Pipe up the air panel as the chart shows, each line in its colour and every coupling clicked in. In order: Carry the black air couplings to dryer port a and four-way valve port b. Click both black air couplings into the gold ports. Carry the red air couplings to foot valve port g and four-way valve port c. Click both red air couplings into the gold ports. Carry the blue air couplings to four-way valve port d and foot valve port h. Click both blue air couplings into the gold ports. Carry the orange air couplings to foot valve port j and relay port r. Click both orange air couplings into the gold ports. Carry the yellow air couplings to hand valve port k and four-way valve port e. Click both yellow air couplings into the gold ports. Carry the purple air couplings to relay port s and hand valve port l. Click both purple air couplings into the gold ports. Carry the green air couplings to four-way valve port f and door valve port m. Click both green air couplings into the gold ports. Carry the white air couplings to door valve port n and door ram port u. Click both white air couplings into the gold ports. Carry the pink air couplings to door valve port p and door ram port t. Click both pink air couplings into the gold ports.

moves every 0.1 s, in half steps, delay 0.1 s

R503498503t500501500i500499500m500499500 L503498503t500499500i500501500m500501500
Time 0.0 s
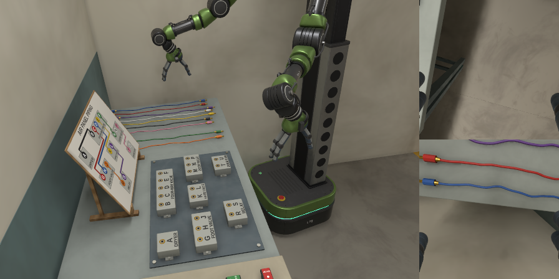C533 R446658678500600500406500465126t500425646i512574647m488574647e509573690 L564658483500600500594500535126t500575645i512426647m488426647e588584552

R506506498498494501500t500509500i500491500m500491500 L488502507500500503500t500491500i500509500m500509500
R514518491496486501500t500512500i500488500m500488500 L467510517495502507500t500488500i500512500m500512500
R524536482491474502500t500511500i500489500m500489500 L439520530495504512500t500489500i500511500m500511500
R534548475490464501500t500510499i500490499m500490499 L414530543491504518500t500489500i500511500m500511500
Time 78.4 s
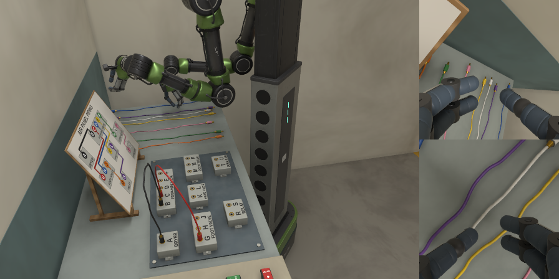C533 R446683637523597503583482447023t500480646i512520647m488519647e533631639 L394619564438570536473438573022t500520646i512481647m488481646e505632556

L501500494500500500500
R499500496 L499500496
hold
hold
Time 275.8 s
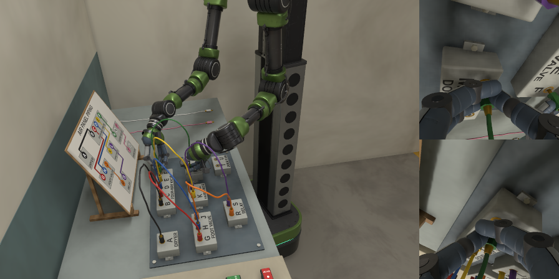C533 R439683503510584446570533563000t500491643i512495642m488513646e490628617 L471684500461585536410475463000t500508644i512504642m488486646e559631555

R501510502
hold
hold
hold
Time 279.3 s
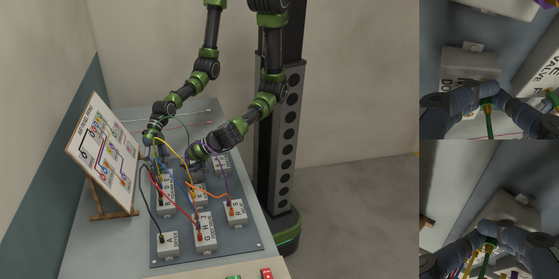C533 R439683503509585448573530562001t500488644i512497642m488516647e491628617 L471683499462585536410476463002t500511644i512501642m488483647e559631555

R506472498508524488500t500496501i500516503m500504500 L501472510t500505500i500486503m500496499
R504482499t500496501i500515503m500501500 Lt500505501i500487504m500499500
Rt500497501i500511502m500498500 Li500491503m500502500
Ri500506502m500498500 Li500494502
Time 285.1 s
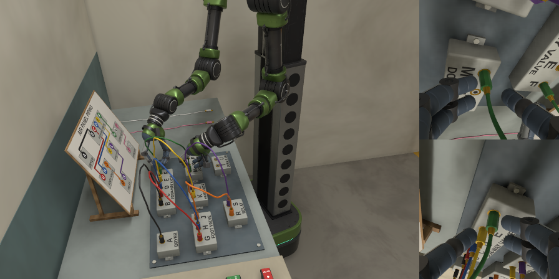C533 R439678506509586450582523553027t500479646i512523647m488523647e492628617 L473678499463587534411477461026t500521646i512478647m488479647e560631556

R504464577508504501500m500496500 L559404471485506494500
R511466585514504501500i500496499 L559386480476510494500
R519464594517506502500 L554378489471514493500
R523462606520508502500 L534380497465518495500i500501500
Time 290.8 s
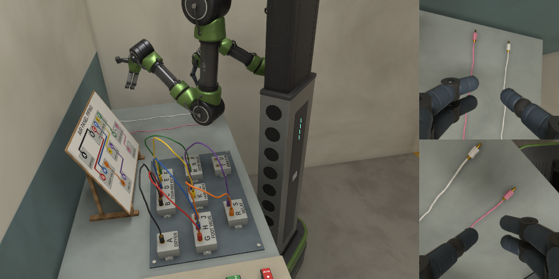C533 R482649620494600496583503444022t500480646i512520646m488519647e577632607 L403630591456587522487470594023t500521646i512481647m488481647e491633522

hold
R514500507503502495500 L486516512494504505500
R527502514505506488500 L468536524487506513500
R537510526510510478500 L447564542480512519500
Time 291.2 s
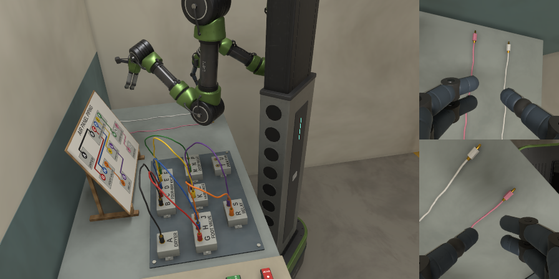C533 R483649621495600497583502444022t500480646i512520646m488519647e577632607 L402632592455587521488471595023t500521646i512481647m488481647e491633522

R541520533513512468500 L433582554475514526500
R536534540515514462500 L424590561472516529500
R529544541517516457500 L423592564470518530500
R521552540517516455500 L426588562470518530500
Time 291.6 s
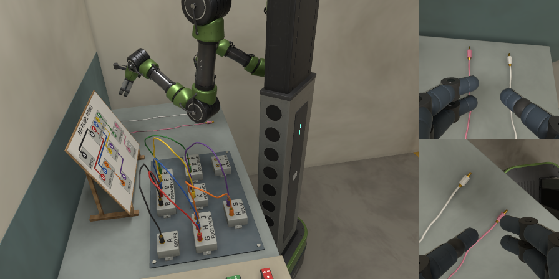C533 R489653626512599503578493438022t500480646i512520646m488519647e575632607 L391644600445583513498483599023t500521646i512481647m488481647e487632526

R514556538517516455500 L432586559470516530500
R508558538516516453500 L435582557472516529500
R504560536516516453500 L437578555473516527500
R498562535516516453500 L438574554474516525500
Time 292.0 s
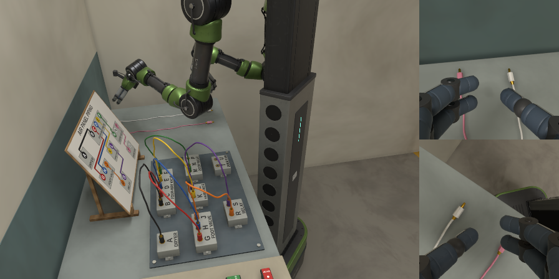C533 R491660632534594509571481432022t500480646i512520646m488519647e566633608 L381656608435576506507498600023t500521646i512481647m488481647e480631532

R495562535515514456500 L440572553474516525500
R493560535515514456500 L441570552475514523500
R494560534514514454500 L442570549475514523500
R494558534514514454500 L446566548475516523500
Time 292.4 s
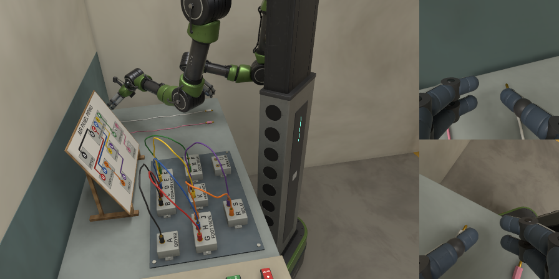C533 R491670638557581512558471424022t500480646i512520646m488519647e554633609 L370668617426567501515514598023t500521646i512481647m488481647e473628540

R497556534515514456500 L449564545474516522500
R499550530514512460500 L456554537477514519500
R502542524511510467500 L465544530482512515500
R504530517509508477500 L475530521486510512500
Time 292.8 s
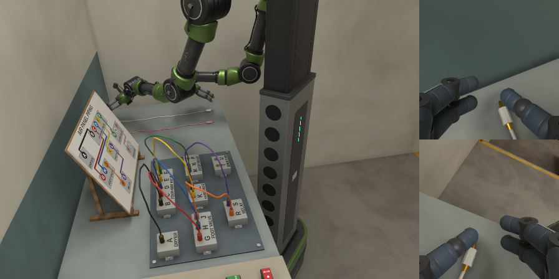C533 R491680644578561513542463417022t500480646i512520646m488519647e541631611 L360680625418557499520532593023t500521646i512481647m488481647e464622550

R505518512506506485500 L487518513
R505510506 L495508507495504504500
hold
hold
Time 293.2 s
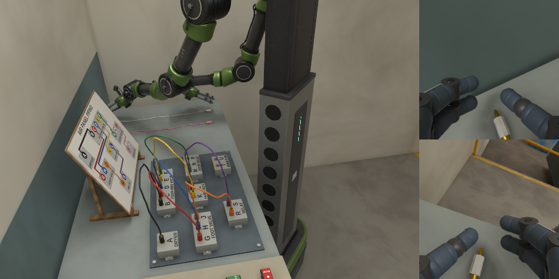C533 R491683646584553512536463414022t500480646i512520646m488519647e535629612 L357683627415553499522537590023t500521646i512481647m488481647e460618554

hold
hold
R492506496 L510504499
R484512493500498500500 L520512499
R474524491 L530524498
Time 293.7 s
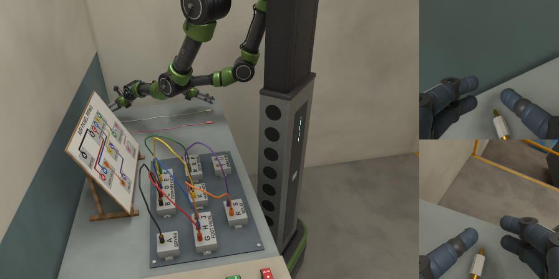C533 R490684646584553512536463414022t500480646i512520646m488519647e534629612 L358683627415553499522537590023t500521646i512481647m488481647e459618555

R471534490 L533534496
R478544492 L527544495500498500500
R488550495 L519548497
R496548498 L510546499
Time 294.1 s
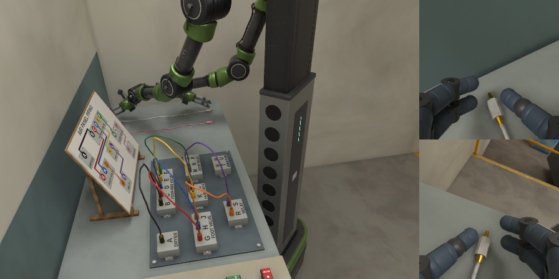C533 R486689645584553512536462415022t500480646i512520646m488519647e528627612 L362689627415553499522537590023t500521646i512481647m488481647e462619554

R499540498 L506540501
R500530500 L504530499
R502520499 L503518497
L505510496499500498500t500501500
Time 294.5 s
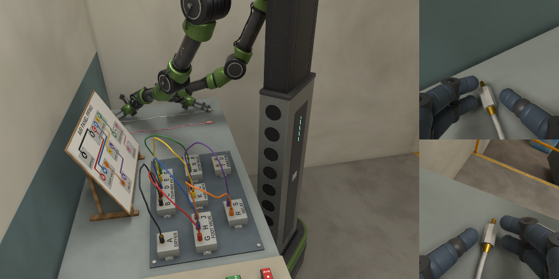C533 R486695645584553513536463415021t500481645i512520646m488519647e525626613 L363695627415552499522537590021t500519645i512481647m488481647e459616558

hold
R503508497t500496501
hold
Rt500495501 L503508495t500504501
Rt500494502
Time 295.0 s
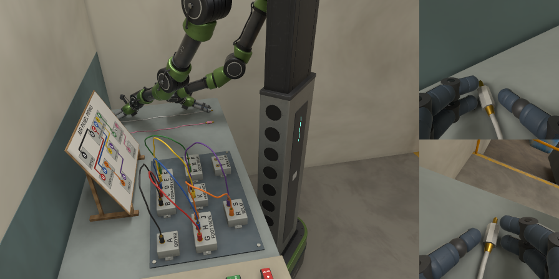C533 R486696645584553513536463414019t500483644i512520646m488519647e524625613 L363695628415552499522537590020t500518645i512481647m488481647e458615559

Rt500493502 Lt500505501
hold
Rt500501502i500496500m500495500 Lt500498501i500505500m500505500
Rt500502501
Rt500502501i500496500m500495500 Lt500497501i500505500m500506500
Rt500503501i500496500m500495500 Lt500496501i500506500m500506500
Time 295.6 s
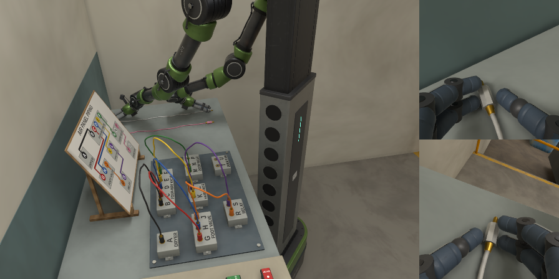C533 R485696645584553513536463414014t500485645i512517646m488516647e524625613 L363696628415553499522537590015t500516645i512484647m488484647e458615559

Rt500503501i500496500m500495500 Lt500497501i500505500m500506500
Rt500497501i500496500m500500499 Lt500501501i500506500m500501500
Ri500495500m500500499 Li500506500
Ri500495500 Li500506500
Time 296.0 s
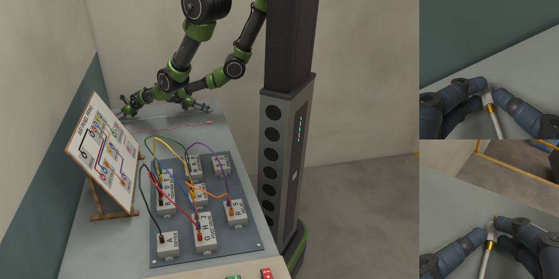C533 R485696645584553513536463415008t500488645i512513646m488515647e524625613 L363696627415553499522537590008t500513646i512490647m488486648e458615559

Ri500495500 Lt500496498i500503498m500507497
Ri500495500 Lt500486494i500509495m500515495
Ri500495500 Lt500477488i500515491m500522490
Rt500506497i500494497m500492497 Lt500476486i500516491m500524488
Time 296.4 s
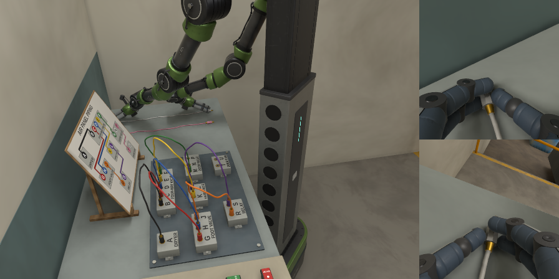C533 R485696645584553513536463415006t500488644i512507647m488515647e524625613 L363696627415553499522537590001t500510644i512498644m488486647e458615559

Rt500516492i500488493m500485494 Lt500479488m500526487
Rt500523488i500484490m500479491 Lt500481490i500509495
Rt500520489m500479490 Lm500527487
Rt500518490m500478490
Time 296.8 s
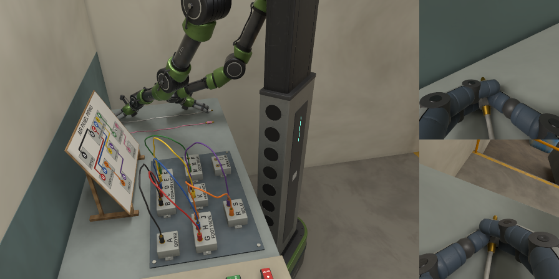C533 R485696645584553512536463415000t500492642i512498642m488515646e524625613 L363696627415553498522538590000t500507642i512502642m488485648e458615559

Rt500517491i500491495m500477490
hold
Rm500477489
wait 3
R502494499 L503494497t500482491m500528486
R502482499 L506482498
R500464497 L509464495
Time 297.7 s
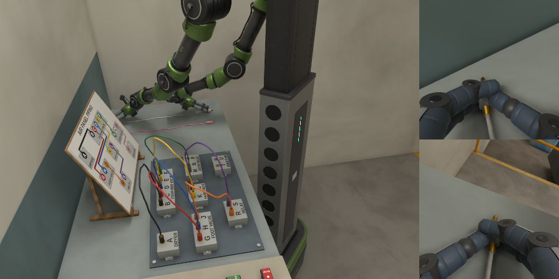C533 R486696645584553512536462415000t500493642i512498642m488515646e524625613 L363696627415553498522538590000t500507643i512502642m488485648e458615559

R497448497500500503500t500511495i500495497m500480491 L515444493503498497500t500487494i500505497m500524488
R499448496499498511500t500506499i500499500m500485494 L521442488505494491500t500493498i500501500m500519492
R501460494498498523500t500503500i500501501m500487495 L524450485512488480500t500496499i500498501m500517493
R503476495496496532500 L526466481515482472500i500499501
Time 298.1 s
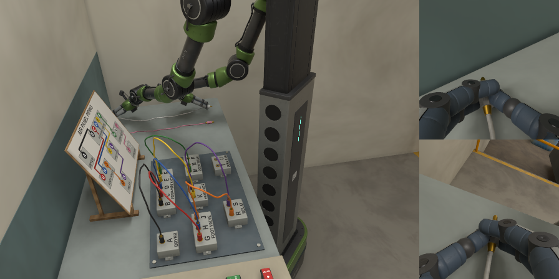C533 R485690644583555512537463415000t500492643i512499642m488515646e527627612 L364690626416555498522536591000t500508643i512502642m488485648e463620554

R505488493492496538500t500506498i500499500 L530478477517478465500t500494498
R505492493492496540500 L535484473520478462500
R506492492492496540500 L540482469522478461500
R506488492492494540500 L544482466522478461500
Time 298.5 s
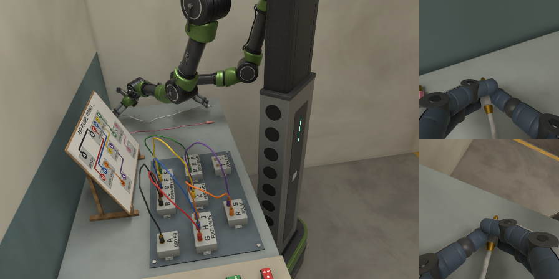C533 R485687643569572512547469417000t500490644i512500643m488514646e539630611 L370686623429571495516523596000t500510644i512500643m488486648e466623549

R508484491492494540500 L547478463522480461500
R505482491492494540500 L552476459522480461500
R504480492492494540500 L551474455523480462500
R501480492492494540500 L554472452525478464500
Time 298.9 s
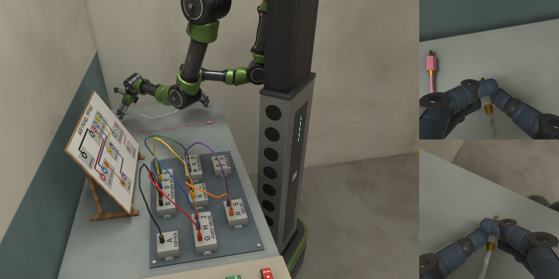C533 R485686642550586510555477420000t500490644i512500643m488514646e551633610 L378683617447585498509508599000t500510644i512500643m488486648e469626543

R499480490491494539500 L556472445525478464500
R497480490491492539500 L561468442526478465500
R493480488491492539500 L562466437526478465500t500491496i500502499m500517492
R487482487490492537500 L567464434527476467500t500488495i500504498m500520491
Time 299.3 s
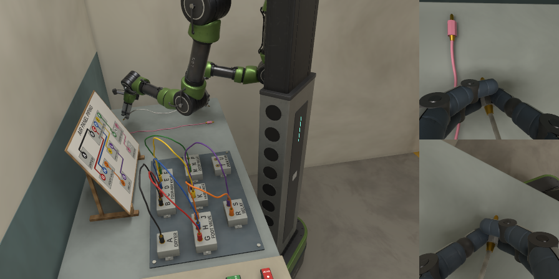C533 R484683641533594508562485423000t500490644i512499643m488514646e562633608 L385679610462592504498495600000t500510644i512500643m488486648e475629536

R481484487490492537500 L569464429527474467500t500485493i500506497m500522490
R474488488488490536500 L577462427528474468500t500483492i500507496m500523489
R466490487488490536500 L586460428527472470500t500481490i500508495m500526487
R463490487489490533500 L590460436525474474500t500479489i500510494m500528486
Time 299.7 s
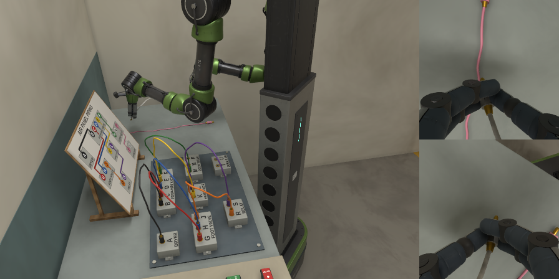C533 R480681638510599502568495427000t500490644i512499643m488514646e570633607 L398673598480597516481480596000t500509644i512502642m488486647e484632527

R463488484490490529500 L585464449522478476500t500480489
R471490487492492522500 L569472464516484482500
L543484480m500528485
R492496496 Lt500483491i500507496m500527486
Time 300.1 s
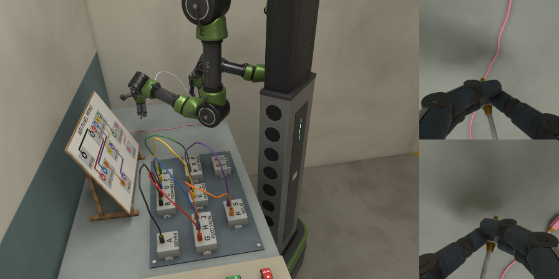C533 R474679636495600497572501431000t500490644i512499643m488514646e573632606 L411667590489596526466472590000t500508644i512503641m488486647e497633519

R497498500500500503500 L506498498t500489495i500502499m500522489
Lt500495498i500498501m500518492
hold
Lt500493498
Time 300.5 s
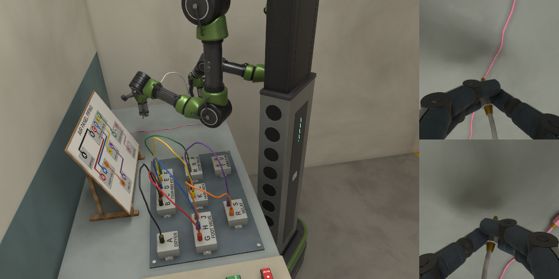C533 R473679636494600497572502431000t500490644i512499643m488514646e573632605 L412667590490596526465472589000t500510644i512502642m488486647e498633518

Lm500517493
hold
R502500499
hold
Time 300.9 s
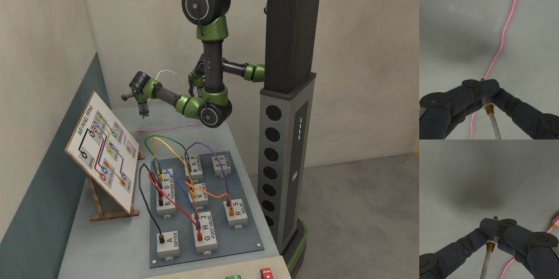C533 R473679636494600497572502431000t500490644i512499643m488514646e573632605 L413667589490596526465472589000t500510645i512501643m488487647e498633518

B500499502
B499496508
B498493517
B497489527
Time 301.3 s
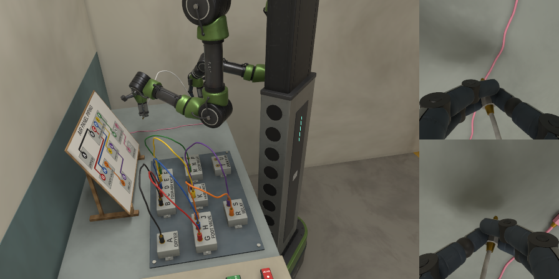C533 R473679636494600497573502431000t500490644i512499643m488514646e573632606 L412667589490596526464472589000t500510645i512501643m488487647e499633518

B496485536
B495480545
B494477553
B493474560
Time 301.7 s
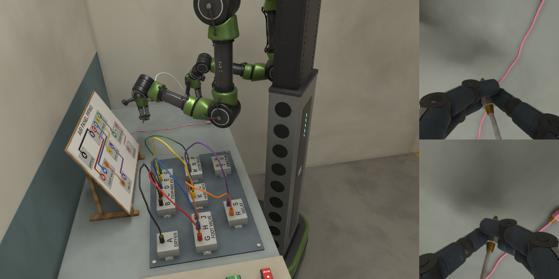C533 R470679632494600496579502439000t500490644i512499643m488514646e573632613 L414667579488596525456472585000t500510645i512501643m488487647e507633517

B493472567
B493469572
B493467577
B492465580
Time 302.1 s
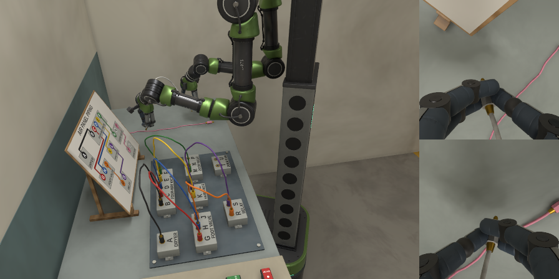C533 R465679625495600495589502455000t500490644i512499643m488514646e569632625 L420667562483596522441472575000t500510645i512501643m488487647e523633519

B492464583
B492464585
B492464586
B492464585
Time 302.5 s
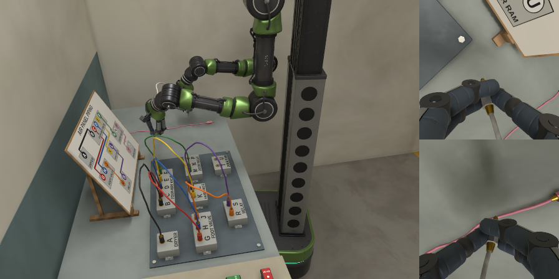C533 R461679614496600494597502477000t500490644i512499643m488514646e562632639 L432667543478596518424472559000t500510645i512501643m488487647e543633525

B492464583
B492465580
B493467576
B493469572
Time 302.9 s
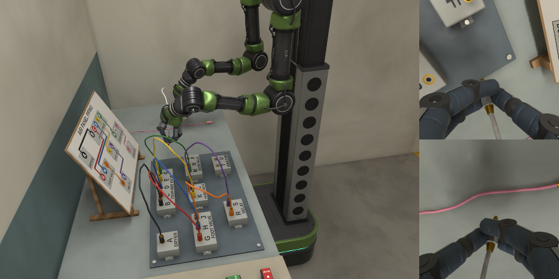C533 R459679602498600493600502504000t500490644i512499643m488514646e552632651 L451667525474596511411472537000t500510645i512501643m488487647e560633536

B493472566
B494475559
B495478552
B495481544
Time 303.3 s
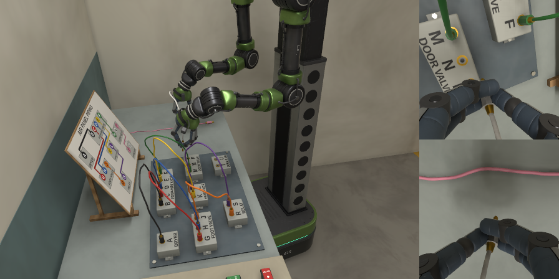C533 R460679593499600493597502523000t500490644i512499643m488514646e541632659 L466667517473596506406472520000t500510645i512501643m488487647e572633548

B496485535
B497489526
B498493517
B499497508
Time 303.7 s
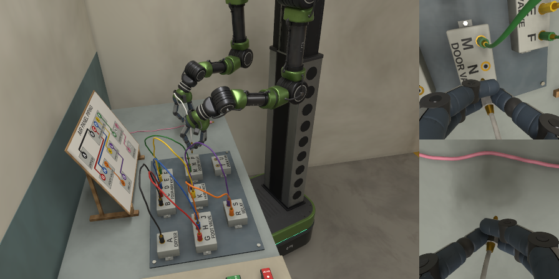C533 R461679589500600493595502532000t500490644i512499643m488514646e535632663 L474667513472596504405472511000t500510645i512501643m488487647e577633555

hold
hold
hold
hold
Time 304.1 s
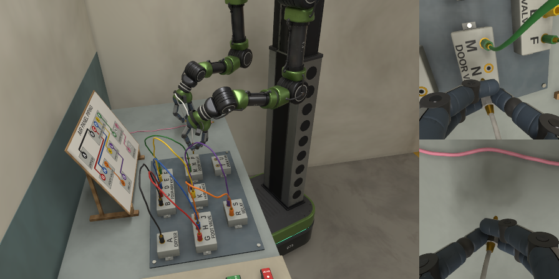C533 R461679588500600493594502533000t500490644i512499643m488514646e534632663 L475667512472596504404472510000t500510645i512501643m488487647e578633556

hold
hold
hold
R502494477493496501500 L517504499508494501500
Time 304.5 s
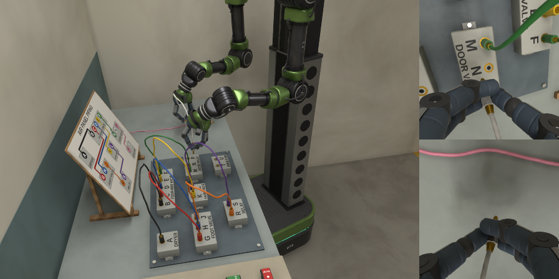C533 R461679588500600493594502533000t500490644i512499643m488514646e534632663 L475667513472596503404472510000t500510645i512501643m488487647e578633556

R502488449486492502500 L533508499516490500500
R503480414476488502500 L551512499524482501500
R506476388469484503500 L561514501530480501500
R509476373466482503500 L565516503533478501500
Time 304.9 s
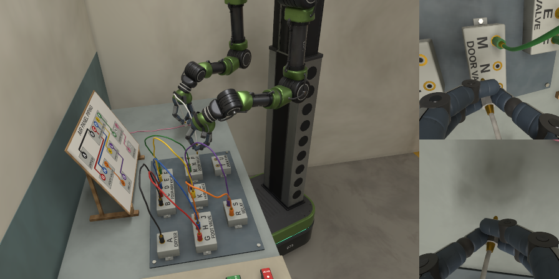C533 R461677579500599485593506536000t500490644i512499643m488514646e532632662 L480668512472595510404471502000t500510645i512501643m488487647e580633558

R509478365464480501500 L562516506533478501500
R512482362466480500500t500510496i500496498m500485494 L555516509531480500500
R512486362469480500500t500512495i500494497m500483493 L547514513530480501500
R512492362470480499500t500514493i500493496m500480491 L541514515527482501500
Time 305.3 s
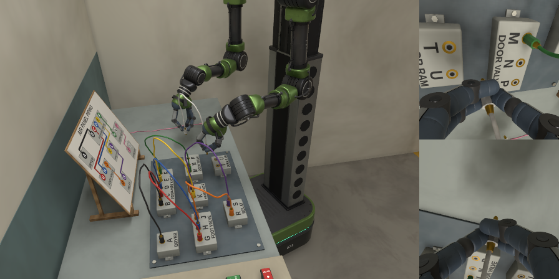C533 R463674557502594467589514544000t500491644i512499643m488514646e527633655 L489671514469592523405472485000t500510645i512501643m488487647e584632563

R514496361473480499500t500516492i500491495m500478490 L538514515524482501500
R514502361477480498500t500518490i500490494m500476489 L534516516521484500500
R516506364479480497500t500519490i500490494m500475488 L530516517520486502500
R516510379482482497500i500490494 L524514516517488502500
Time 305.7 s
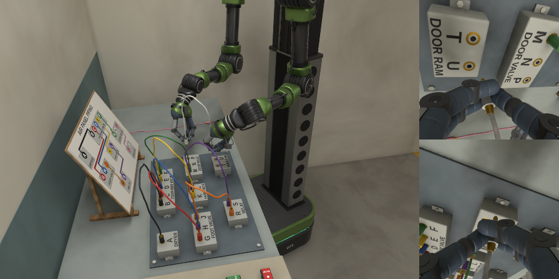C533 R464674538506590456584519551000t500492643i512497642m488514646e520633645 L494673516466589532407474474000t500510645i512501643m488487647e587632567

R516510398486486499500 L518512516514492501500
R512508427490490501500 L513508513510494499500
R510506453493494501500 L511506509507496499500
R506502476t500516492i500492496m500477490
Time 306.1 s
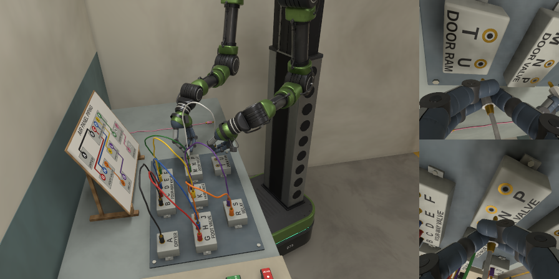C533 R467675518511586449579523556000t500492643i512497642m488514646e515630634 L498675518464585537409476466000t500510645i512501643m488487647e588631570

R502500490t500511495i500497498m500481492
Rt500505499i500501501m500486495
hold
Rt500506498
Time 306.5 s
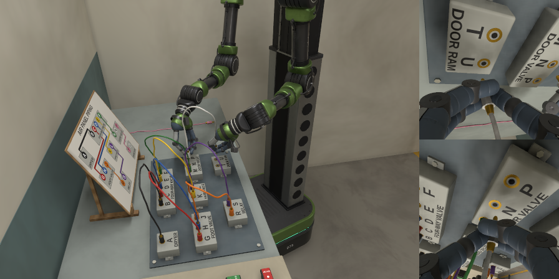C533 R467676516512585448579524557000t500491644i512498643m488514647e514630632 L498676518463585538409477465000t500510645i512501643m488487647e588631571

Rt500508497i500499499
hold
hold
R499502498502498499500 L496504498497506505500
